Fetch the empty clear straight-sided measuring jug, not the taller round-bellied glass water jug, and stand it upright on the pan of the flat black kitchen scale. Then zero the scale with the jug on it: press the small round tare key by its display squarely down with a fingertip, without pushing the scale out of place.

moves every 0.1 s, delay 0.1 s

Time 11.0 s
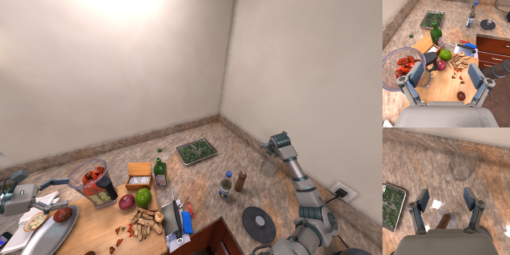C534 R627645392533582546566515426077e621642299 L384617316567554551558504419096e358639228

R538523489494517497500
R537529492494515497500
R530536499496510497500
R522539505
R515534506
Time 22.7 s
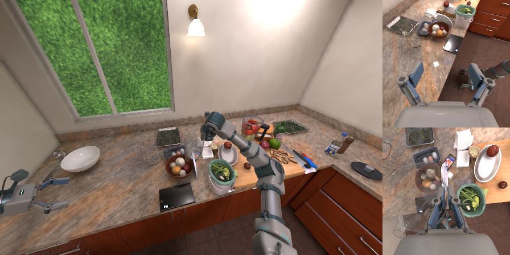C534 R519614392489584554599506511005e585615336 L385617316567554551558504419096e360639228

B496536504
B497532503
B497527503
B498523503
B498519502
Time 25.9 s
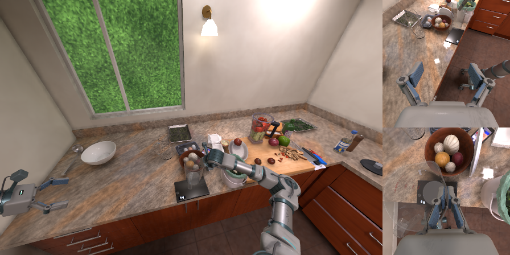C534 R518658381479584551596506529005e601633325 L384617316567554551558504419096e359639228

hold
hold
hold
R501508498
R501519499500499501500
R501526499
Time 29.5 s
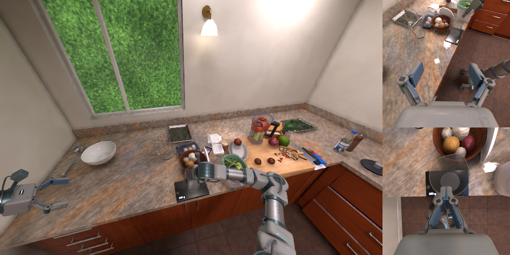C534 R501661363486585551598505519000e582636335 L384617316567554551558504419096e359639228

R451497480500506499500e437496520
R456506483500507499500e446485515
R464522487499508499500e455488509
R478538493498508499500e469497504
R493547499499508499500e486507501
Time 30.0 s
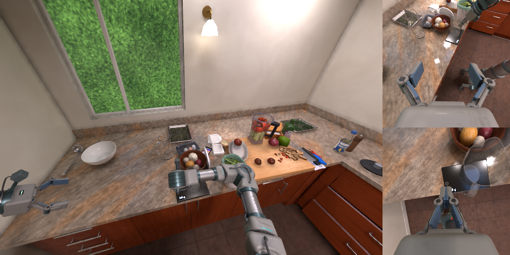C534 R478668356495586551600502505000e557633343 L385617316567554551558504419096e359639228

R503550503499507500500
R505549504499506500500
R505542503499505500500
R504531501499503500500
R502518500500502500500
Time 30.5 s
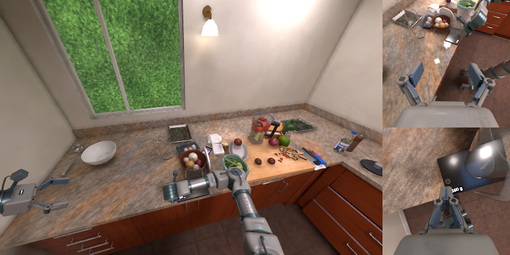C534 R478692358503587550600500493000e555643342 L385617316567554551558504419096e359638228

R502507500
R502500500500500500500
hold
R501498499
R502501504
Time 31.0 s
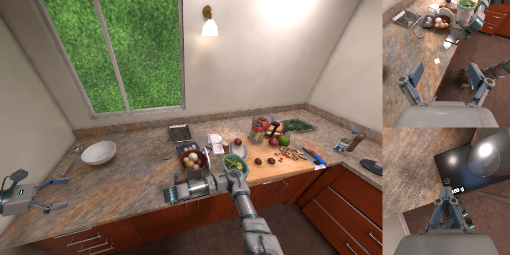C534 R478696358504587550600500492000e555644341 L385617316567554551558504419096e359639228

R503506512
R504510517
R503512516
R503512512
R502511506
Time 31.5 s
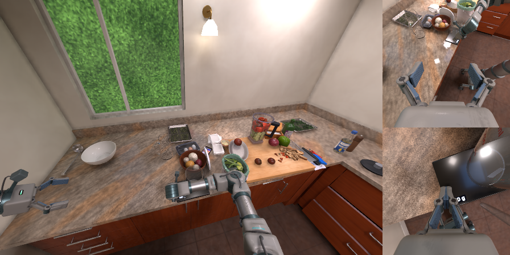C534 R479701365504587550600500492000e556646341 L385617316567554551559504419096e359638228

R502510501
R501510499
R501507499
R501503499
hold
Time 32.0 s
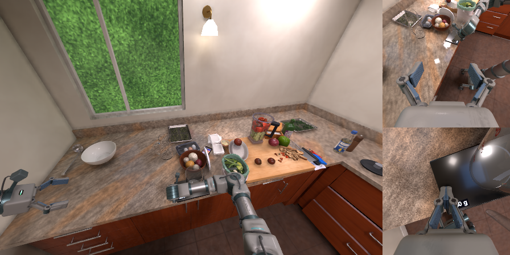C534 R479706366504586550600500492000e556648341 L385617316567554551558504419096e359639229

hold
R501503500
R501504500
hold
hold
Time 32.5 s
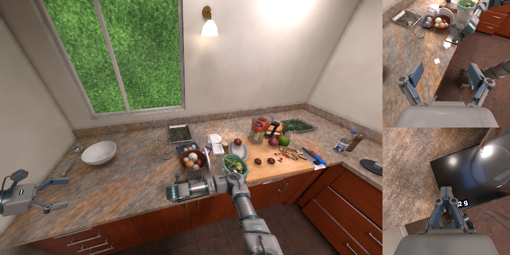C534 R479706366504586550600500492000e556648341 L384617316567554551558504419096e359639229

R501493499
R499481498
R497469494e495485504
R496464488e493481505
R494459479e488484504
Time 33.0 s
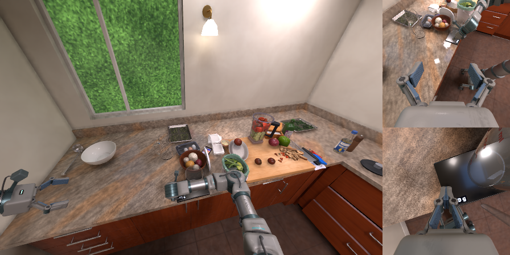C534 R477695363504587550600500492000e555642341 L385617316567554551558504419096e359639228

R492457470501501500540e485485504
R492458463502500500540e479478504
R494462460503500499540e478465505
R497465458504500499540e474454503
R499469459504501499540e472452500
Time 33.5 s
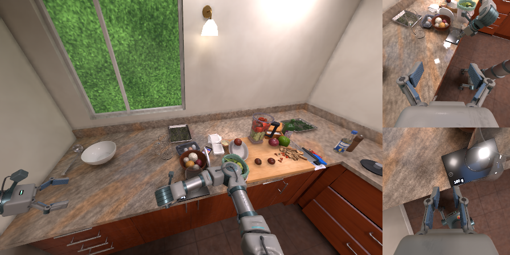C534 R473674344503584554600501493051e545627344 L385617316567554551558504419096e359639228

R500476466503501499540e476459497
R500483477502501499529e481470496
R501491488e489485497
R501496496500500500500e496495499
Re499500500
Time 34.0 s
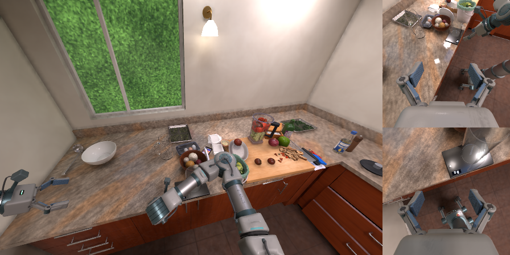C534 R472667334505582557600500492096e538614343 L385617316567554551558504419096e360639229

hold
hold
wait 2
R502499500
hold
hold
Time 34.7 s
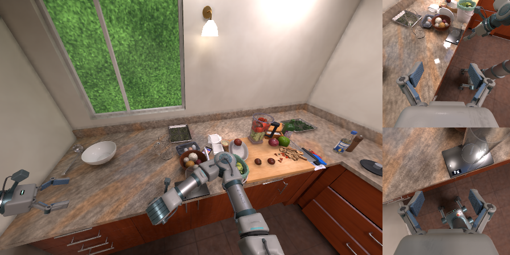C534 R472668334505582557600500492096e538614343 L385618316567554551558504419096e360639228

hold
hold
hold
hold
hold
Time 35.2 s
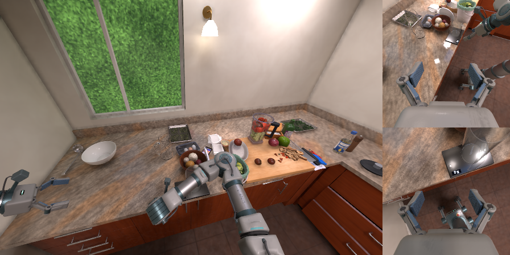C534 R472668334505582557600500492096e538614343 L385618316567554551558504419096e360639228

hold
hold
hold
hold
hold
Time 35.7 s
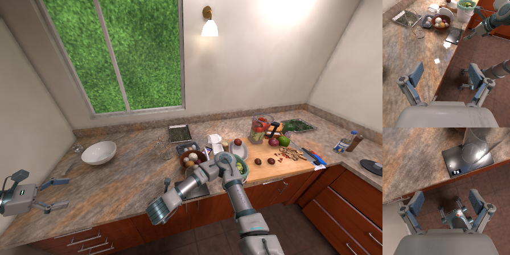C534 R472668334505582557600500492096e538614343 L385618316567554551558504419096e360639228

done
